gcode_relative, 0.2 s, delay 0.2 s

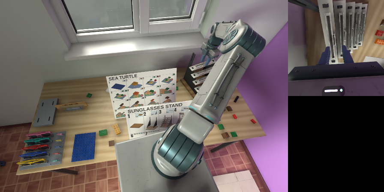R 559 -429 218, -2 0 -100, -99 -17 2, 32. Base. Head -14 57. Camera -9 133 871, 52 -13 -84, -25 -97 0

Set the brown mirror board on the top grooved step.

G91 G1 X-20.9 Y36.6 Z9.5
